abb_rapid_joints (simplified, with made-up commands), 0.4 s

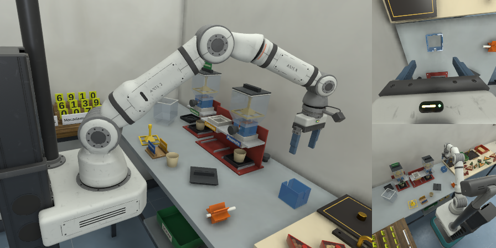R joints 23 44 67 0 69 67, 671 -263 212, 0 0 -100, -100 1 0, 95. Torso joints 454. Base. Camera -104 -694 585, 51 77 -38, 85 -52 7
MoveAbsJ [23.3,44.3,66.8,0.0,68.9,67.1], v10, fine, tool0;
g_MoveTo 95.4;
Set_torso [453.7];
Set_base [0.0,0.0,0.0];

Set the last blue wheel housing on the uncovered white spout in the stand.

MoveAbsJ [25.0,49.7,70.5,-0.2,59.6,65.5], v300, fine, tool0;
Set_base [0.1,0.1,0.0];
